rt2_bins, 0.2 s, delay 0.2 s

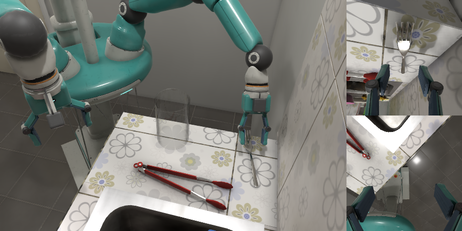R 590 -204 237, 0 0 -100, 0 -100 0, 96. L 712 265 56, 45 -28 -84, 53 85 0, 50. Camera 1067 -202 694, -62 35 -70, 50 86 -1

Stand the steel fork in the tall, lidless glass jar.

0 128 128 128 128 128 128 0 114 136 125 128 128 128 121
